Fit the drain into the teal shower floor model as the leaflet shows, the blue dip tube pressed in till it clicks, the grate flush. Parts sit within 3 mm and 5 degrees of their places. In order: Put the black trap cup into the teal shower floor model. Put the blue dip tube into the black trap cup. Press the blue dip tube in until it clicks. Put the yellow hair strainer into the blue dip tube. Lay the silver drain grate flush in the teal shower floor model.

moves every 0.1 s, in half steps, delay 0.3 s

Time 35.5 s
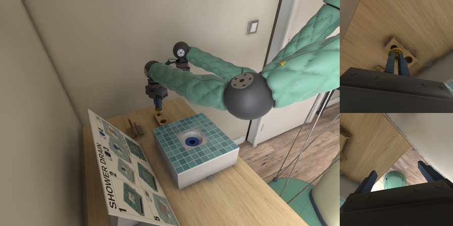C535 R508626486500600500519500598110e626616474 L474632445500600500580500439011e545557343

L554450411
L556456412
L558462408
L558474406e522490408
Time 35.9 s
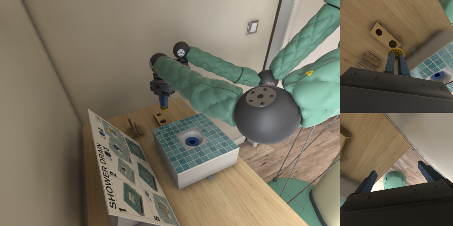C535 R508625486500600500520500598110e627616474 L484620429499600501579501439011e544554320

L561486405
L561496405
L561504403
L559506404
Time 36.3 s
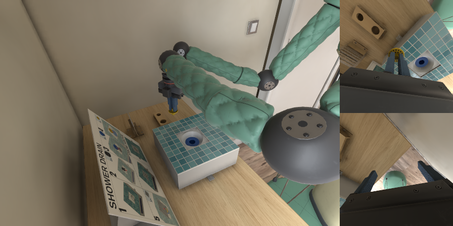C535 R508625486500600500520500598110e626615474 L496613408499600501579501439011e550552292

L556512412
L544528435
L529542459
L515552482
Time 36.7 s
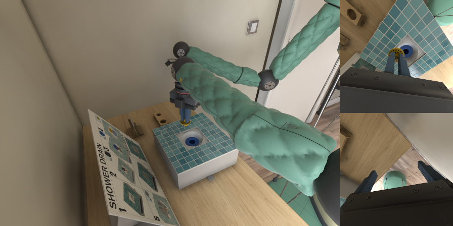C535 R508625486500600500519500598110e626615474 L508615388499600501579501439011e560551272

L506550496
L504532501
L501508503
L502496501
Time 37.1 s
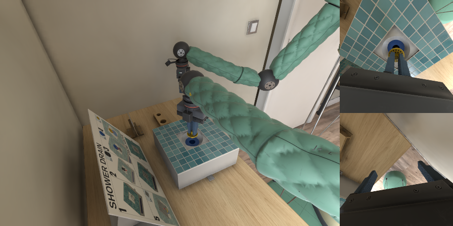C535 R508625486500600500520500598110e626615474 L512624382500600500580500439011e564553268

hold
hold
hold
L502498505
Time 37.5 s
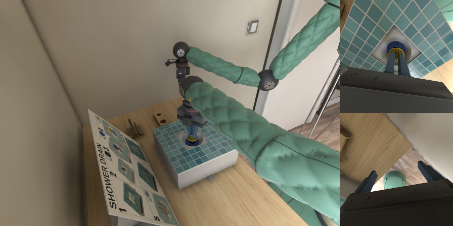C535 R508625486500600500519500598110e626615474 L512627382500600500580500439011e565555268

L502498507
hold
hold
hold
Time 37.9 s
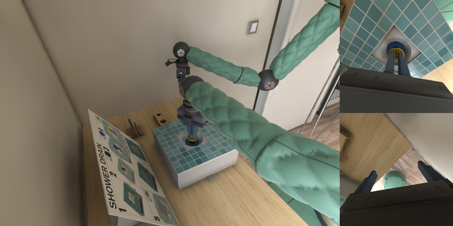C535 R508625486500600500519500598110e626615474 L512627382500600500579500439011e565555268

L501510503
L501522503
L501528503
L502524501498500499511
L504514501
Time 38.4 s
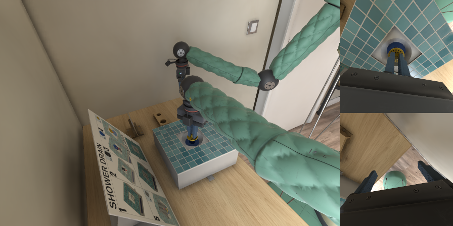C535 R508625486500600500519500598110e626615474 L512628383500600500579500439011e565557269

L504502501499500502500
hold
hold
hold
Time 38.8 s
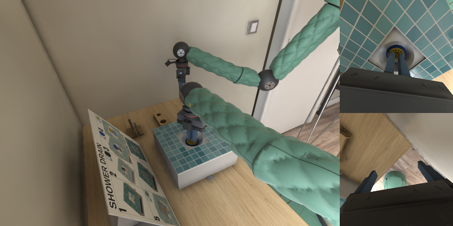C535 R508625486500600500519500598110e626615474 L512633383500600500579499439014e565558270

L502468501e487486506
L497442503
L482432515495504507500
L464446530489508513540
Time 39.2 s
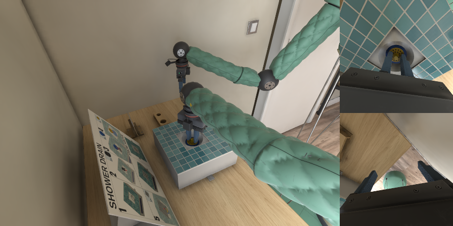C535 R508625486500600500519500598110e626615474 L512633383500600500579500439022e565557269

L442466545483510519540
L425484552479512524540
L419494556477514528540
L416494558477514530540
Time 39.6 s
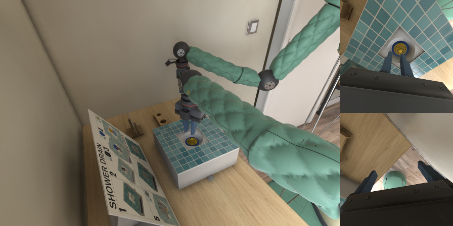C535 R508625486500600500520500598110e626615474 L506621386493600495577502436022e558552276

L416494558479514531540
L419494556479514531529e459484600
L419492556477514530500e462482603
L415490561477514530500e466486609
